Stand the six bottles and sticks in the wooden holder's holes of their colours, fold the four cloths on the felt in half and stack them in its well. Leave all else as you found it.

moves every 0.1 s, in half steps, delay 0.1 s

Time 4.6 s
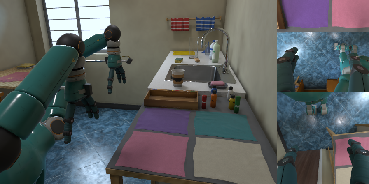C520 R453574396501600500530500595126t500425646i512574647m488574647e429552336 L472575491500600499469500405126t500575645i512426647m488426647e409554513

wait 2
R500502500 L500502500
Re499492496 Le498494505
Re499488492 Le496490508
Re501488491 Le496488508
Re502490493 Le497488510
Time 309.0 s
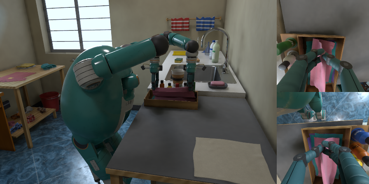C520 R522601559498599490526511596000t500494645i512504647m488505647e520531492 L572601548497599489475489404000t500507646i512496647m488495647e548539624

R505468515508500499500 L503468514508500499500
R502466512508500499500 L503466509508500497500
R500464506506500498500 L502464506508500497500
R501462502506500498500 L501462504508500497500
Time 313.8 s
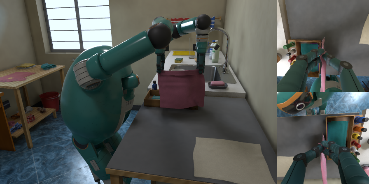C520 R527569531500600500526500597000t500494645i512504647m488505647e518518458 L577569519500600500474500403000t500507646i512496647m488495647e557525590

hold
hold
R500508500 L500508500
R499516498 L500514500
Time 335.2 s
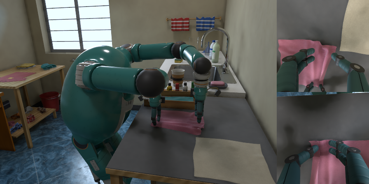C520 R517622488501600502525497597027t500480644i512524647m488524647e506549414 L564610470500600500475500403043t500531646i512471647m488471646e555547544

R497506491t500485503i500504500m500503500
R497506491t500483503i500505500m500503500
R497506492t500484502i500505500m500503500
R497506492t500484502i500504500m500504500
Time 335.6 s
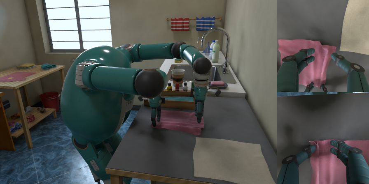C520 R516622487501600503525497597039t500472645i512529647m488528647e505549413 L564610470500600500475500403043t500531646i512471647m488471646e555547544

R497508491t500483501i500504500m500504500
R497508491t500484501m500504500
R496508489t500482501i500504500m500504500
R496508489t500483501
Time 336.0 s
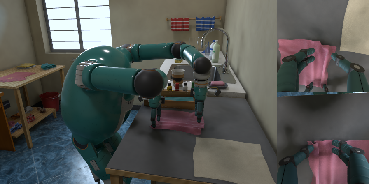C520 R516622486501600502525497597050t500465645i512532647m488532647e505549413 L564610470500600500475500403043t500531646i512471647m488471646e555547544

R496508489t500482501i500504500m500504500
R496508489
R496508489t500483500i500504500m500505500
R496508489
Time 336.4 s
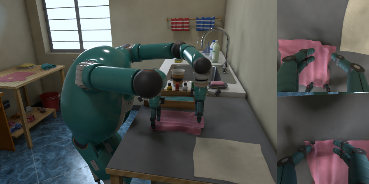C520 R516622485501600502525498597060t500459645i512536647m488536647e504549412 L564610470500600500475500403043t500531646i512471647m488471646e555547544

R496508489t500484500i500504500m500505500
R497508491m500503500
R497508491t500488500
Rt500492501i500497500m500497500
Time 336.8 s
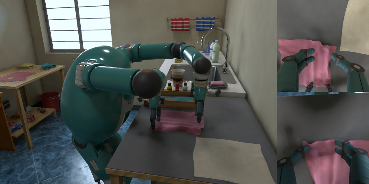C520 R516622484501600502525498597068t500454645i512539647m488540647e503549411 L564610470500600500475500403043t500531646i512471647m488471646e555547544

R497506492t500512499i500487498m500487498
R497500492t500526496i500478496m500478496
R499490496t500533492i500475494m500475494
R500476500t500525494i500481496m500481496e493478498
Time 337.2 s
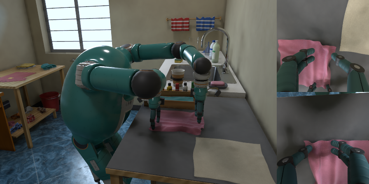C520 R515622483501600502526498597027t500476642i512520643m488521643e503549410 L564610470500600500475500403043t500531646i512471647m488471646e555547544

R500466500t500483503i500519503m500519503
R500464500500500500500t500474506i500526505m500526505
R500466500
R500472500
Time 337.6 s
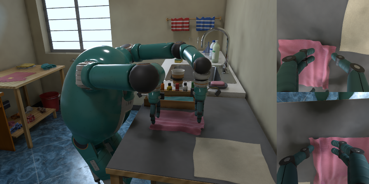C520 R515614483501600502525498597058t500461645i512537647m488537647e501543410 L564610470500600500475500403043t500531646i512471647m488471646e555547544

R500478500
R500488500
hold
hold
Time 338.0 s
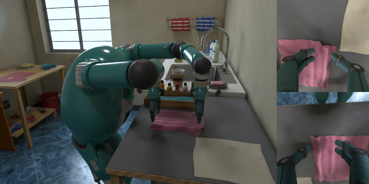C520 R515611483501600502526498597064t500459645i512540647m488540647e501541410 L564610470500600500475500403043t500531646i512471647m488471646e555547544

R506500504t500504500i500496500m500496500 L500502506t500503500i500496500m500496500e501492508
R508500512t500505500i500495500m500495500 L502502512500502500500
R512502517500502500500t500505500i500495500m500495500 L504502518m500497500
R513504521t500501500i500499500m500499500 L503508522
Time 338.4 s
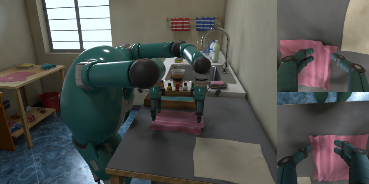C520 R517611486501600502526498597056t500463646i512536647m488536647e503541412 L564610473500600500474500404049t500533646i512467647m488467646e555546546

R516504522500502500500t500509499i500493499m500493499 L504508524500502500500
R516506522500502500500t500503500i500498500m500497500 L504510524
R514510523500502500500t500510498i500492498m500491498 L502512525502502499500
R512510523500502500500t500498500i500501500m500501500 L504514524
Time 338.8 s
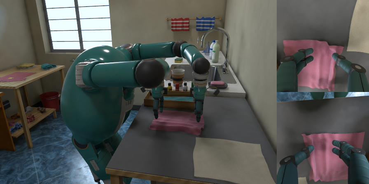C520 R520612491501600502527498596046t500468645i512532646m488531646e507542417 L565612478501600501472501404050t500534646i512467647m488467646e558546551

R512512521 L505514521500502500500
R509514520500502500500 L506516519500502500500
R506516517 L505518515
R503518516500502500500 L505520513503502501500
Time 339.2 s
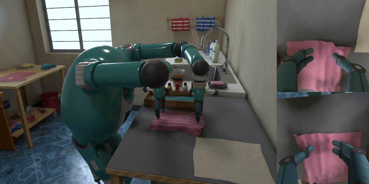C520 R522615495501600502529498596050t500466645i512533646m488533646e511545421 L566616482501600501471501404050t500534646i512467647m488467646e559548555

R503522514 L502520512
R503522509500502500500 L503520509500502500500
R503518508 L503518508
R502516506 L502514506500502500500
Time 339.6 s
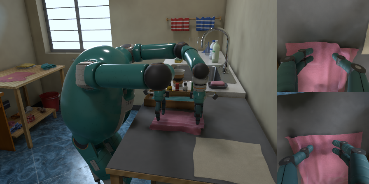C520 R523620497500600502530498595050t500466645i512533646m488533646e513548424 L567620484501600501470502405050t500534646i512467647m488467646e560550557

R501512502 L501510502
R500508500 L500508500
R500506500 L500508500
R500508500 L500508500
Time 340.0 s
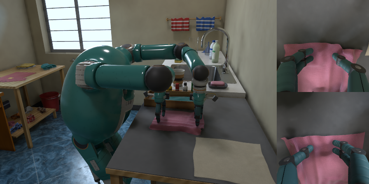C520 R523622498500600502530498595050t500466645i512533646m488533646e514549424 L567622485500600502469502405050t500534646i512467647m488467646e560551557

R500508500 L500508500
R500506500 L500506500
hold
Rt500500501
hold
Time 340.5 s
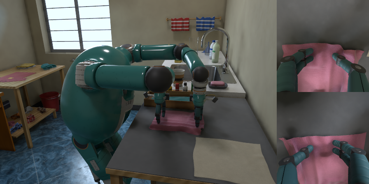C520 R523622498501600502530498595050t500466645i512533646m488533646e514550424 L567623485500600501469501405049t500534646i512467647m488467646e560551557

L500502500t500501499
Rt500504500i500496500m500496500 Lt500495499i500504500m500504500
Rt500505500m500495500 Lt500495500i500505500m500505500
R500504500502502499500i500495500 Li500505500
Rt500505500i500495500m500495500 Lt500495500i500505500m500505500
R501506502502500499500t500505500i500495500m500495500 Lt500495500i500505500m500505500
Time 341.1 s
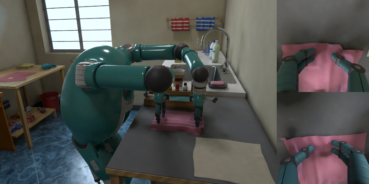C520 R523622497501600501531498595045t500467646i512529646m488529646e514549424 L567623484500600501469501405043t500531646i512471647m488471646e560552557

Ri500496500m500495500 Lt500495500i500505500m500505500
Rt500501500i500496500m500495500 Lt500495500i500505500m500505500
Ri500496500m500495500 Lt500494500i500505500m500505500
Ri500496500m500495500 Lt500494500i500505500m500505500
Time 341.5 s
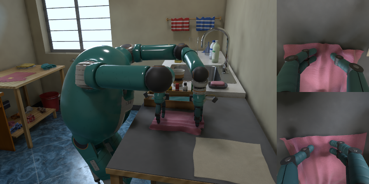C520 R523622497501600501531499595040t500467646i512524646m488524646e514549425 L567623484500600501469501405034t500528646i512477647m488477647e560552557

Rt500501500i500496500m500495500 Lt500494499i500505500m500505500
Rt500501500i500496500m500495500 Lt500493499i500505500m500505500
Rt500501500i500495500m500494500 Lt500493499i500505500m500505500
R499506498t500501500 Li500505500m500505500
